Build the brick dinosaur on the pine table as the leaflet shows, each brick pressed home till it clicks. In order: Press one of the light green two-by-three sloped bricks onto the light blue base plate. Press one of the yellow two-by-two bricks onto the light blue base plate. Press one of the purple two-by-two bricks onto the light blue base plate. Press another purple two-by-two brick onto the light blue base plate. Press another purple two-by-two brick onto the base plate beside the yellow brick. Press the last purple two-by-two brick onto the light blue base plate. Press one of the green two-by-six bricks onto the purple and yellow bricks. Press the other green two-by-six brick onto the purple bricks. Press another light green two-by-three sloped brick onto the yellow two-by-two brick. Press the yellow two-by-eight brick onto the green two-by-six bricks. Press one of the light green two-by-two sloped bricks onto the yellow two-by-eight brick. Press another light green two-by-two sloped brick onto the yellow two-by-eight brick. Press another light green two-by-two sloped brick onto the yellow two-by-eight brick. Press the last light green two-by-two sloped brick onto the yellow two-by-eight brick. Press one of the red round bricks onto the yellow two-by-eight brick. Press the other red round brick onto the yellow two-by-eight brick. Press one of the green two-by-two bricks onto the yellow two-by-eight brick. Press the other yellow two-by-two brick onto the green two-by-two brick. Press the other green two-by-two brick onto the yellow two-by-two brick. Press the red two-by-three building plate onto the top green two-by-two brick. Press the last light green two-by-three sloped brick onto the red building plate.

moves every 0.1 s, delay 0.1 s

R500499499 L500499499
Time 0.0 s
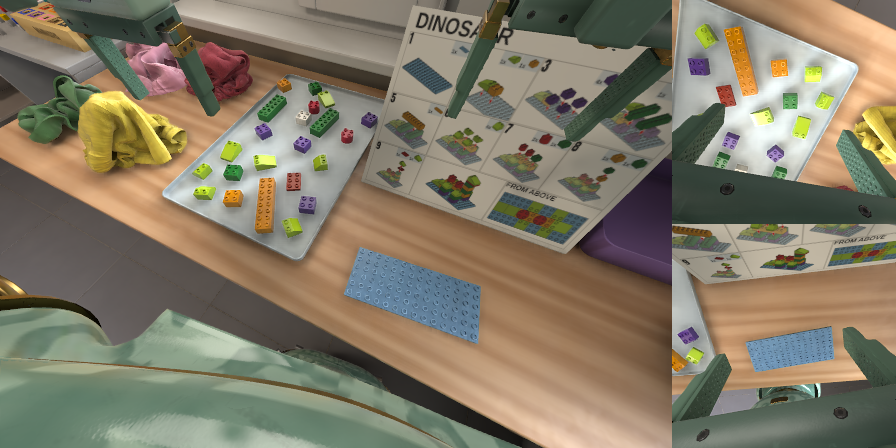C562 R544540303500600500595500470110e598492256 L439550325500600500405500531110e378508289

R500496499 L500496499
R499489498e498492497 L500490498e500494499
R499481498501500500500e497484495 L499482498501500500500e500488498
R499475497e495478493 L499475497e500481497
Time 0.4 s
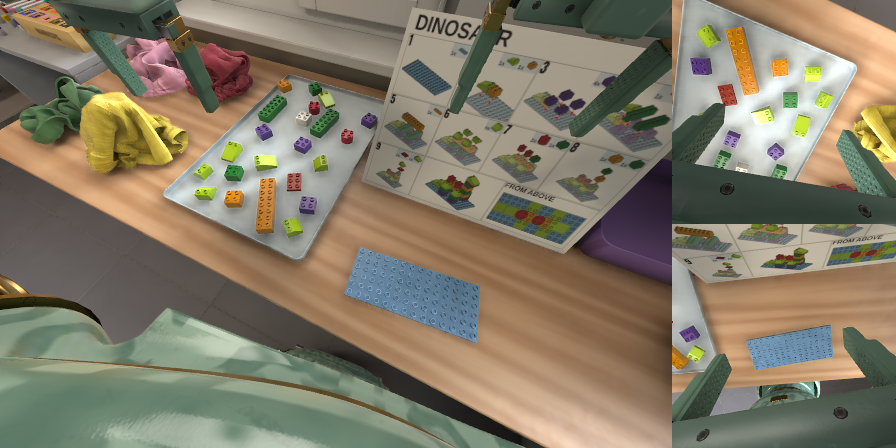C562 R545539304500600501595501470110e598492256 L439548326500600500405499531110e379508290

R499474497e494476493 L500473498e502477496
R500476500e494478494 L500476500e502478496
R500480501e494480495 L500480500e501480497
R500481500e495480495 L500480500e501480497
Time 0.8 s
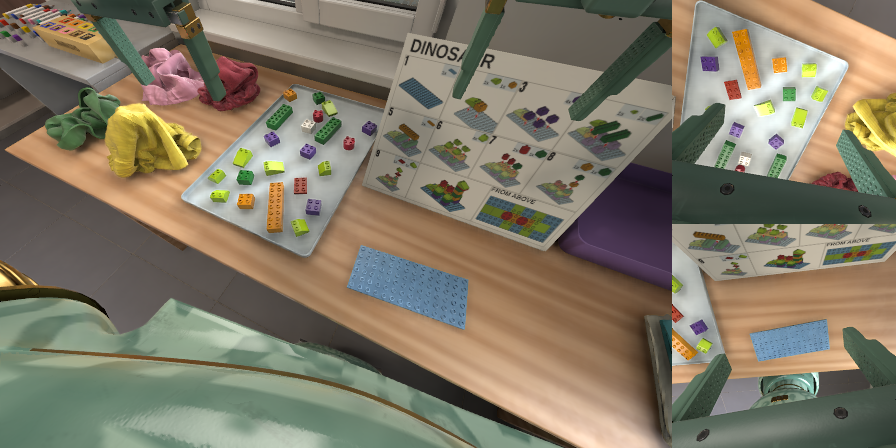C562 R546538309500600501595501470110e597492258 L441548331500600500405499531110e381508294

R500479499e494478494 L500478500e502478497
R500480500e494479495 L501480500e502479497
R500484501e495483497 L501484500e502482498
R501489502e497486498 L500489501e501485498
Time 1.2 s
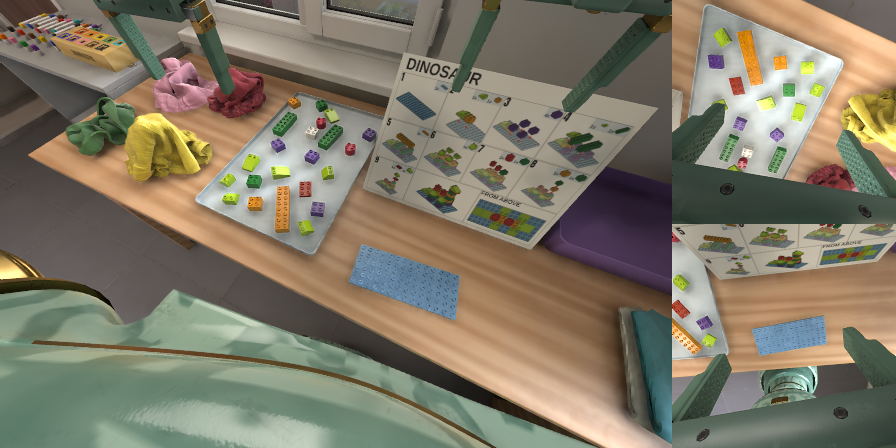C562 R548539314500600501595501470110e596492261 L443549336499600500405499531110e384509297

R501497501e498493500 L500496501499500500500
R501500500500500500500
hold
R500498500
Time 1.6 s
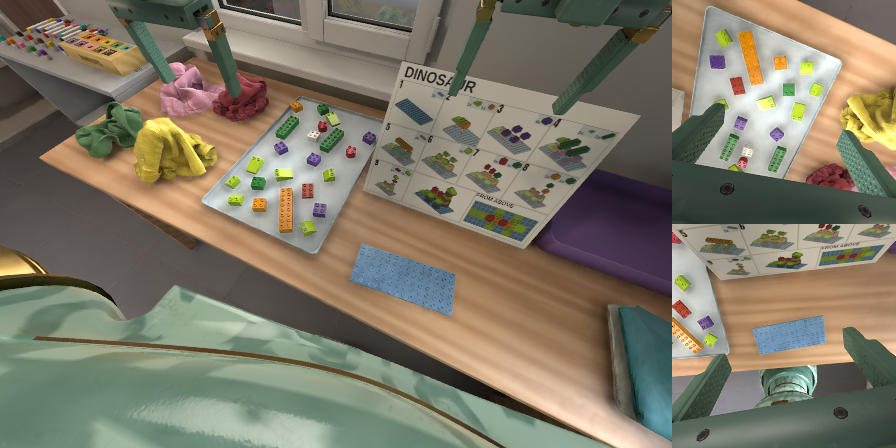C562 R548542316500600501595500470110e596493262 L443551337499600499405500531110e384509298

hold
R501498498 L499500498501500500460
R508499495500501500500 L496505496501499500460
R517499490500503500500 L492510493500499500460
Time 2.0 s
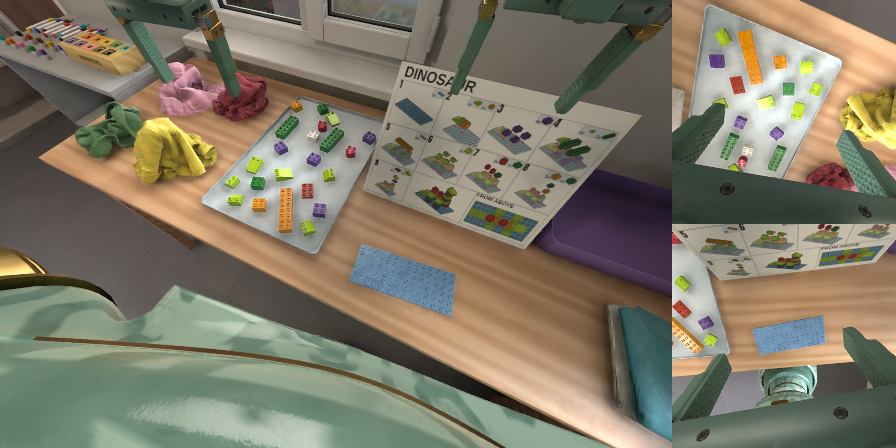C562 R550541315500600501595500470110e597493261 L442552337499600500405499530081e383510298

R529499483500506500500 L488515490500498500463
R539499477500509500500 L485519489500496499500
R545499474500513500500 L485520488500495499500
R548499473499515500500 L485520487500494500500
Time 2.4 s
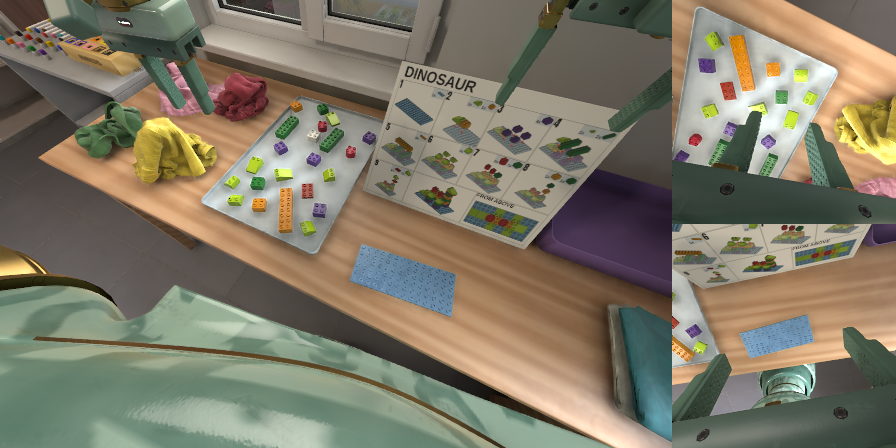C562 R565541307499600501590501457110e609495249 L436560332500600500403500525044e377517293

R549499472499517499500 L484520487500492500500
R549499472500519499500 L484520488500491500500
R548499472500520499500 L485520488500491500500
R548499472499519500500 L485520488500490500500
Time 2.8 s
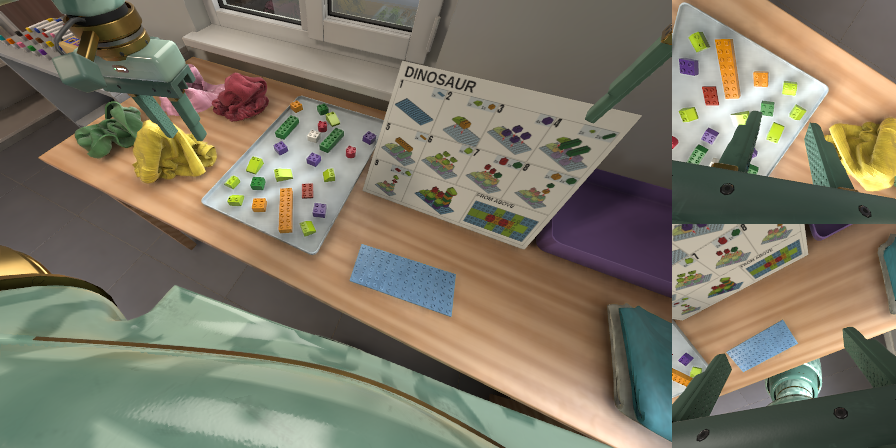C562 R587541295500600501575501434110e620500232 L430569327500600501401500512044e371525286

R549499473499519500500 L484520488500490500500
R549498473499520499500 L484520488500490500500
R548498472499520499500 L485520488500491500500
R548499473499519499500e509518470 L485520488500491500500
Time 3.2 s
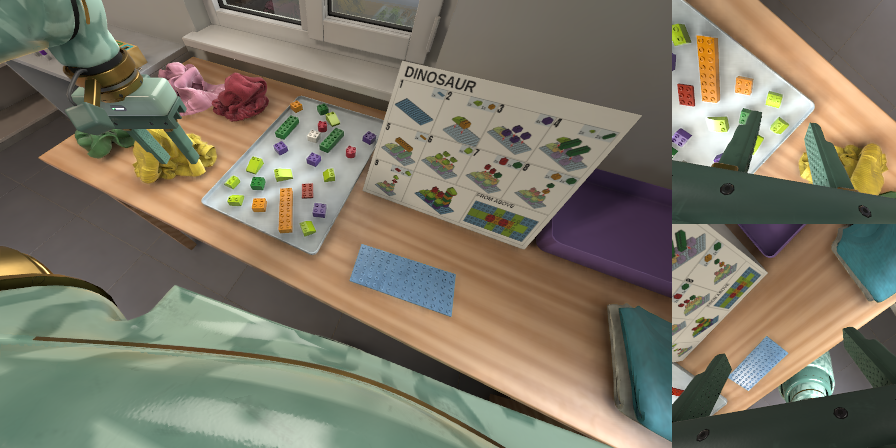C562 R610541282499600500550501413110e626506216 L422579321501600501400501496044e366533278

R549499473499517499500e508521474 L484520488500492500500
R548499473500515499500e506520477 L484521488500494500500
R544499476500513499500e503514480 L485520489500495500500
R537499479499510499500 L486519489500496500500
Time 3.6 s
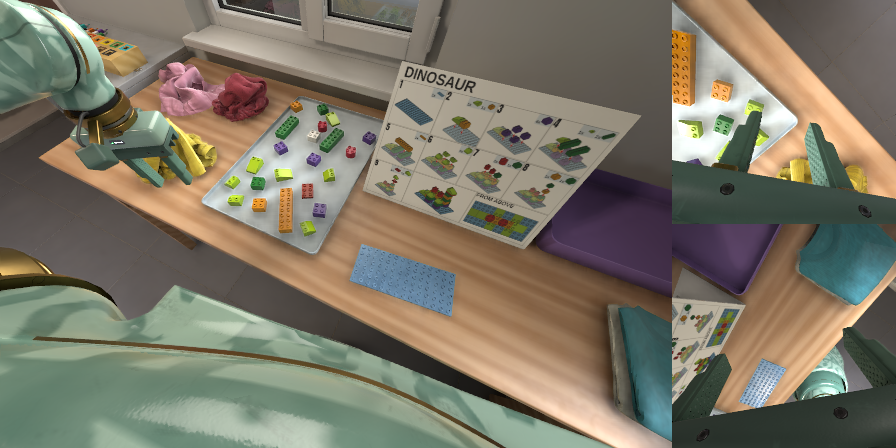C562 R628541272499600501532501405110e629514206 L416587317501600501401501487044e363540268

R527499485499507499500 L488515491
R517499491500504499500 L492510494500499500500
R508499496 L496505497
L499501499
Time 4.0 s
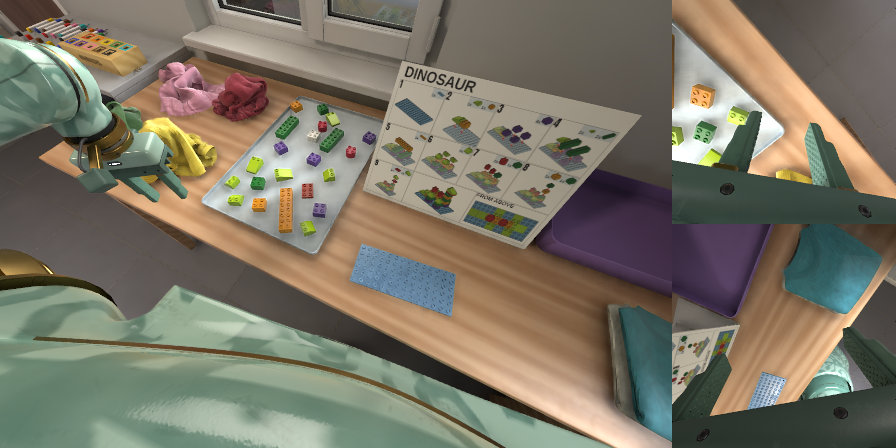C562 R636541268500600501526501403110e629516202 L412592314501600501401501485044e362544262

hold
hold
B500501499
B501506491
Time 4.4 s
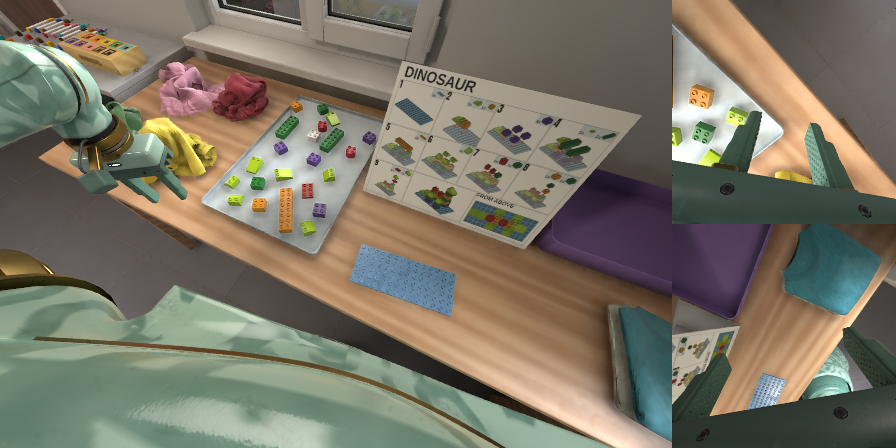C562 R636541268500600500526500403110e629516203 L412592314500600501401501485044e362544262

R500499499 B503515478
R499499500 B505525464
B507534451
B509541441
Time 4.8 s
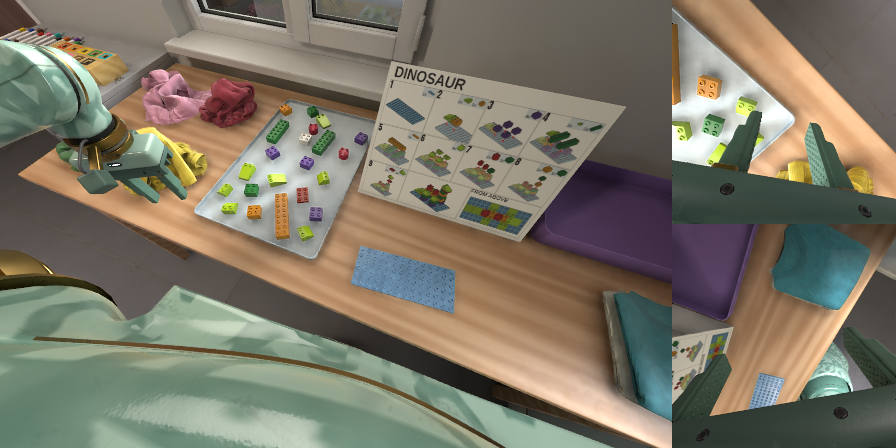C562 R636541268500600500526500403110e629516203 L412592314500600501401501485044e362544262

B511545434
B512548429
B512549428
B511547431
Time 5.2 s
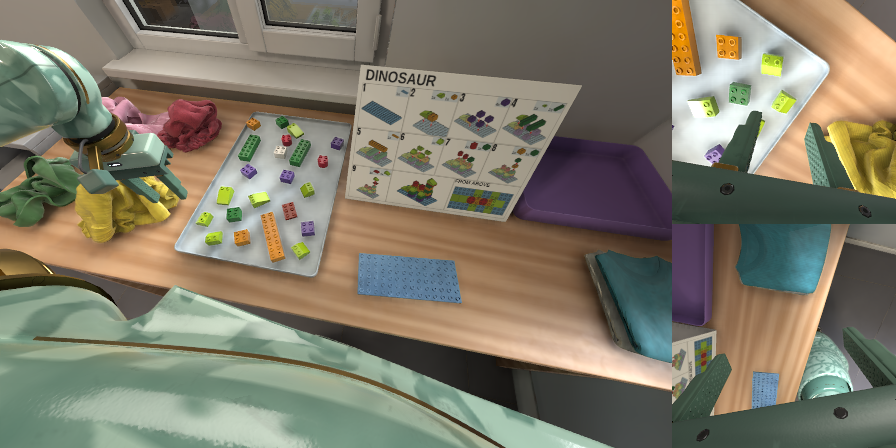C562 R636541268500600500526500403110e629516202 L412592314501600501401501485044e362544262

B510543436
B508537445
B506530456
B504522469
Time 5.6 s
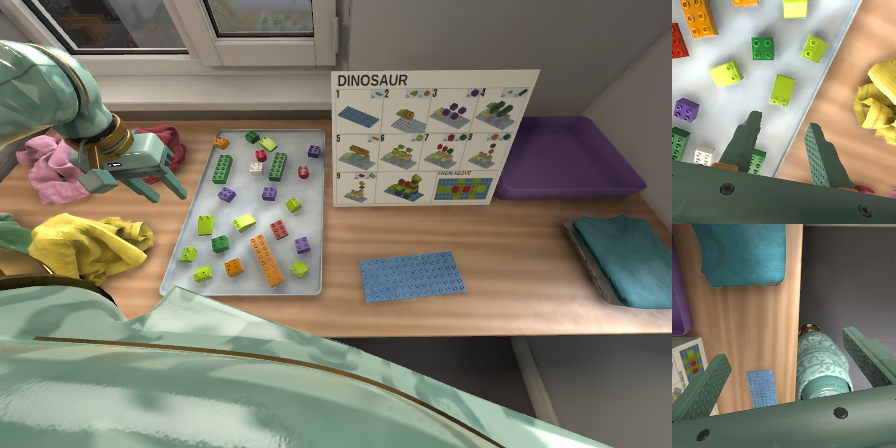C562 R636541268500600500526500403110e630516203 L412592314501600501401501485044e363544260

B502512483
hold
hold
hold
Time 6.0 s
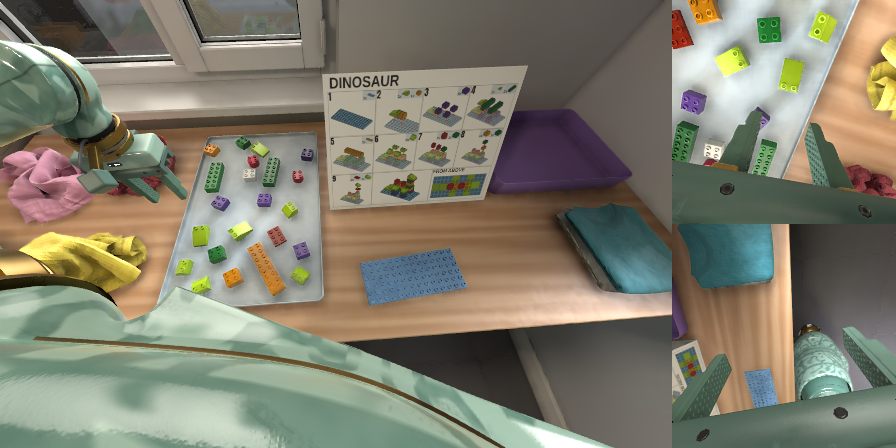C562 R636541268500600500526500403110e629516202 L412592314500600501401501485044e362544262

hold
hold
hold
hold
L500508498
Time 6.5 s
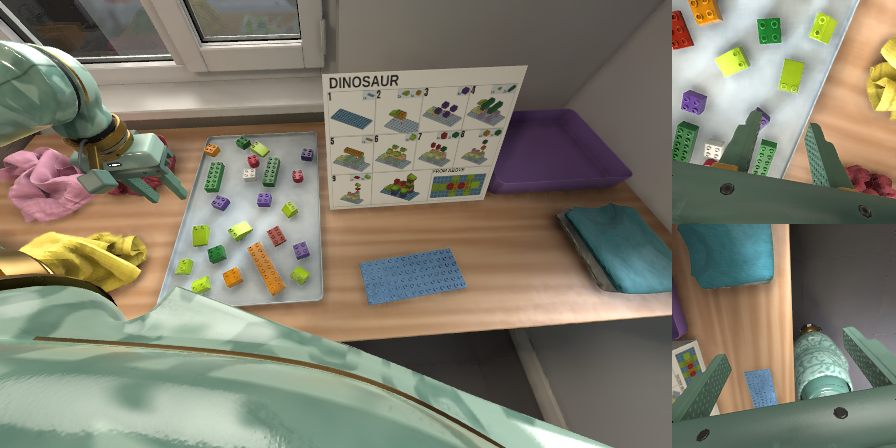C562 R636541268500600500526500403110e629516202 L412592314501600501401501485044e362544262

L499518497
L499531494
L499541492e500498496
L499543492500500500500e499492499
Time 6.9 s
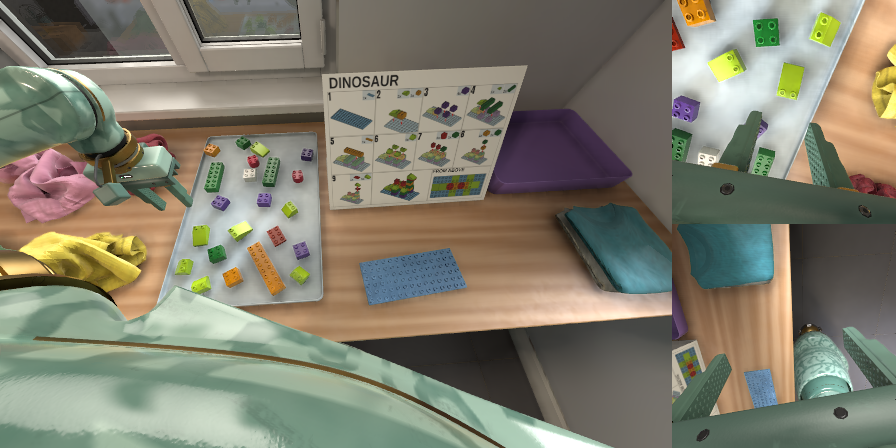C562 R636541268500600500526500403110e629516202 L412605311500600500401500485044e361544260

L499539493e501492505
L499529495500500500500e501493507
L499519496e501495506
L500508498e500496503
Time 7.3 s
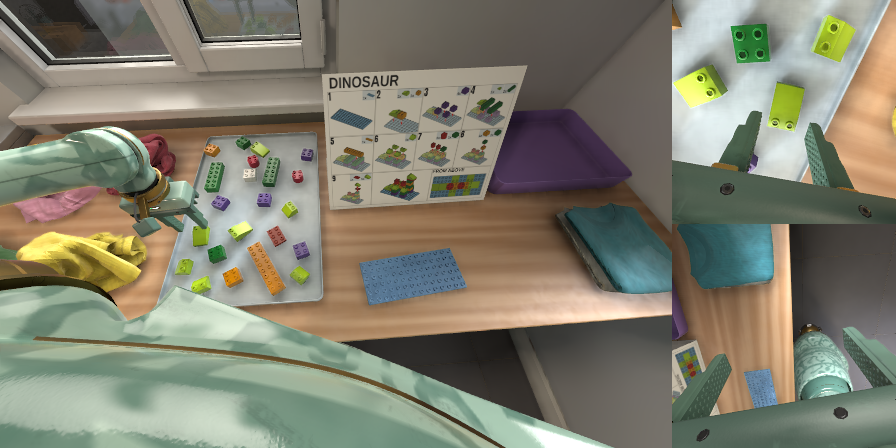C562 R636541268500600500526500403110e629516202 L412618309500600500401500485044e362541263

hold
hold
hold
L500505500
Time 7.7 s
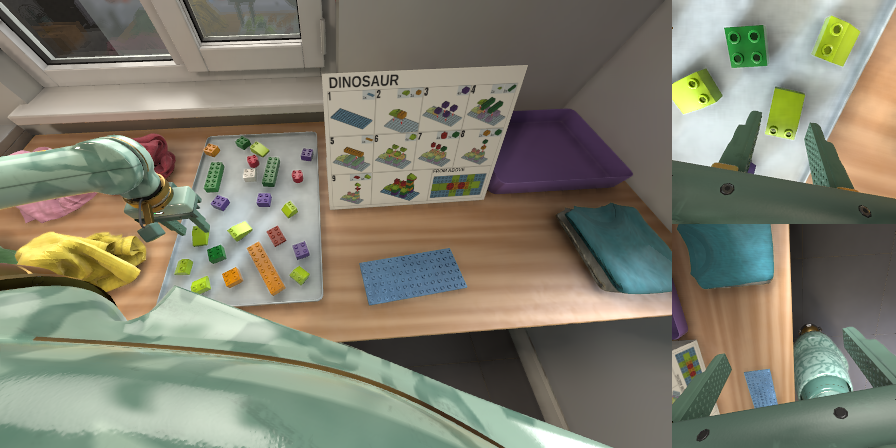C562 R636541268500600500526500403110e629516202 L412619309500600500401500485044e362540263

L500510500500501500500
L500511500
L500509499
L500505499
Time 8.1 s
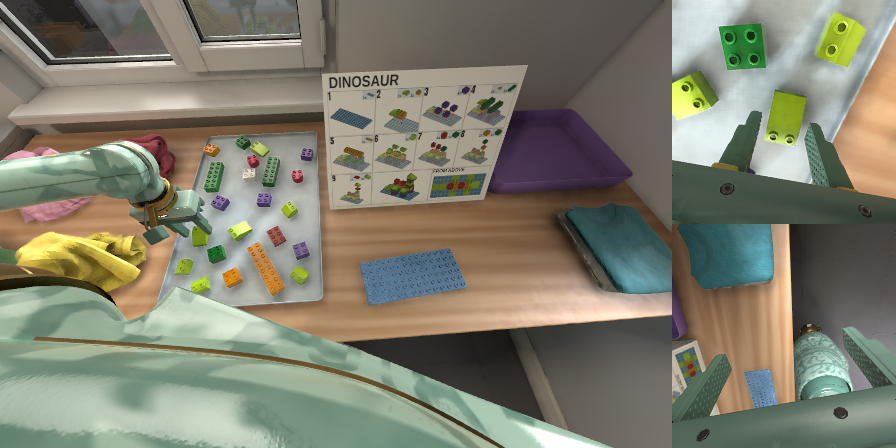C562 R636541268500600500526500403110e629516202 L412623309500600500401500486044e362540265

hold
hold
L500499500500500500460
L500499500500500500460
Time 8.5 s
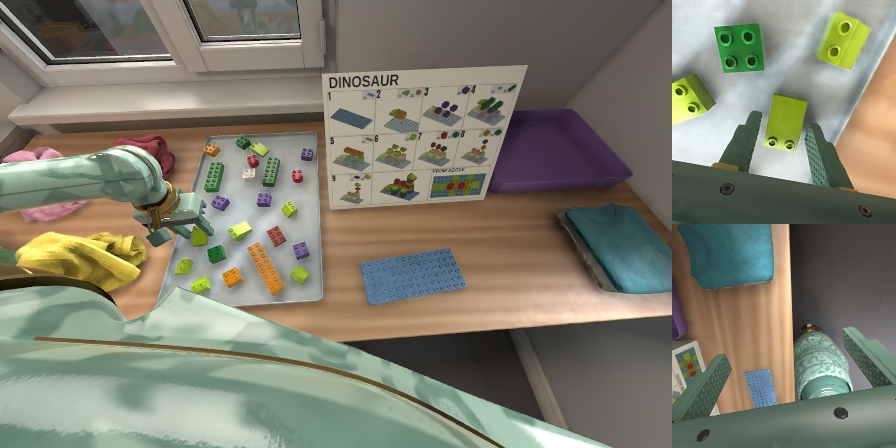C562 R636541268500600500526500403110e629516202 L412623309500600500401500486031e362540265

L500499500500500500461
L500500500
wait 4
L500492500e499497499
L502483500e498494498
